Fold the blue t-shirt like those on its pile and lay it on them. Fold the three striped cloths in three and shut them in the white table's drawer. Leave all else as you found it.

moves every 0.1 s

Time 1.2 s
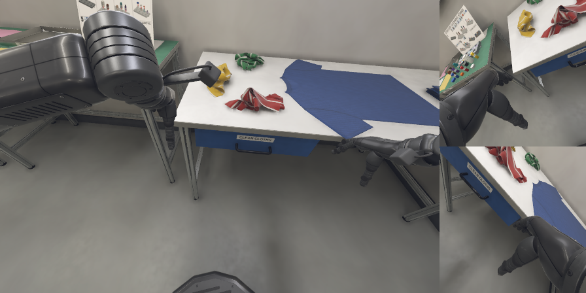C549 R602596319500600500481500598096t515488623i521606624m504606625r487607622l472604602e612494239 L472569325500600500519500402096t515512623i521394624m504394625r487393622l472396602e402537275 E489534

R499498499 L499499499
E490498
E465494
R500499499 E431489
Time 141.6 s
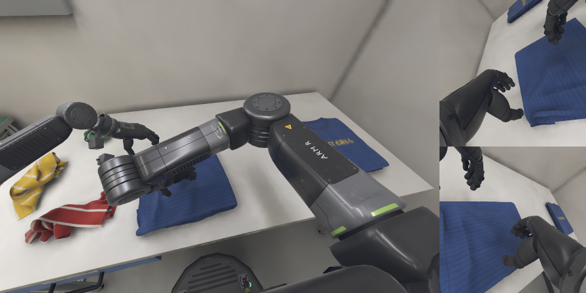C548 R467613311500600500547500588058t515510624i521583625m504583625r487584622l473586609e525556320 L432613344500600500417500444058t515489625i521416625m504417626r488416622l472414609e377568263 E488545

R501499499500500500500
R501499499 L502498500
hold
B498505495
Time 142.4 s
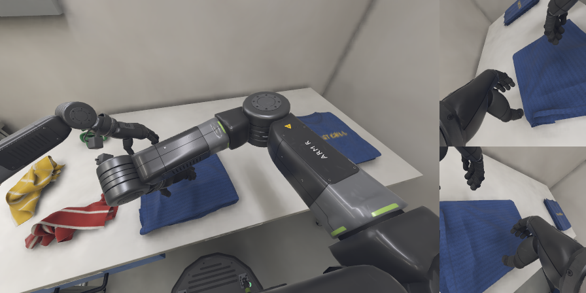C548 R466613311500600500547500588058t515510624i521583625m504583625r487584622l473586609e524556319 L432613343500600500417500444058t515489625i521416625m504417626r488416622l472414609e376568262 E488545

B483547453
B481554447
B481558444
B480559443
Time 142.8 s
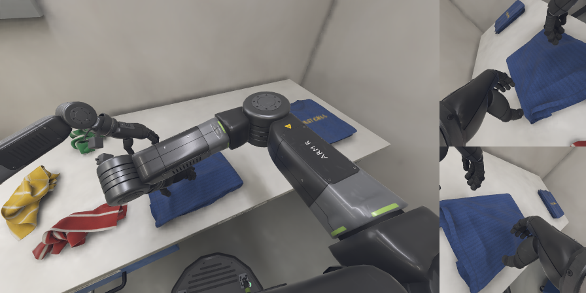C548 R466613311500600500547500588058t515510624i521583625m504583625r487584622l473586609e524556317 L432613344500600500417500444058t515489625i521416625m504417626r488416622l472414609e375568264 E488545

B480560441
B480558443
B481555447
B483551450
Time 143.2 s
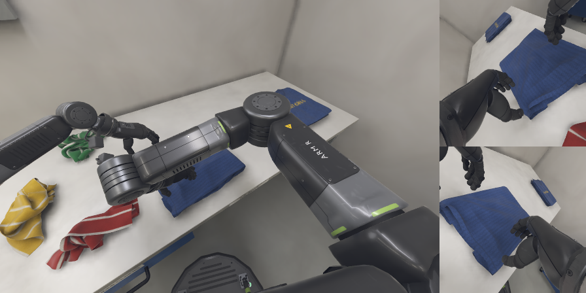C548 R467613311500600500547500588058t515510624i521583625m504583625r487584622l473586609e526556320 L432613344500600500417500444058t515489625i521416625m504417626r488416622l472414609e378568264 E488545

B485545455
B487537463
B489528473
B493519481
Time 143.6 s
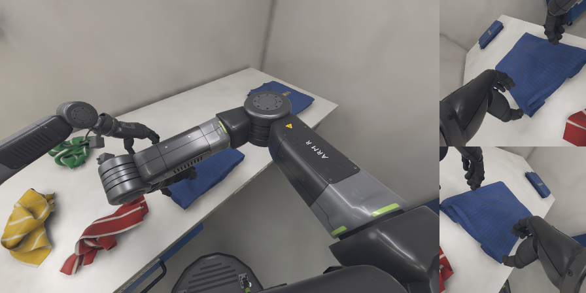C548 R467613311501600500547500588058t515510624i521583625m504583625r487584622l473586609e526556319 L433613344500600500417500444058t515489625i521416625m504417626r488416622l472414609e378568264 E488545

B497509491
hold
hold
hold
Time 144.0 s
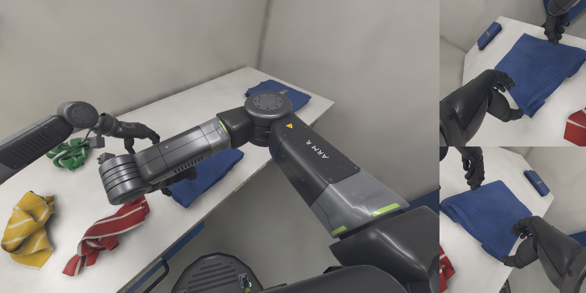C548 R467613311500600500547500588058t515510624i521583625m504583625r487584622l473586609e526556320 L433613344500600500417500444058t515489625i521416625m504417626r488416622l472414609e378568264 E488545

hold
R500503498501500499500t500499500i500501500m500501500l500501500 L500503498501500499500
R502509499502500499500t500497500i500504500m500504500r500503500l500503500 L501509499501499498500t500506500i500495500m500494500r500495500l501496500
R503515500503500499500 L502515500502499498500
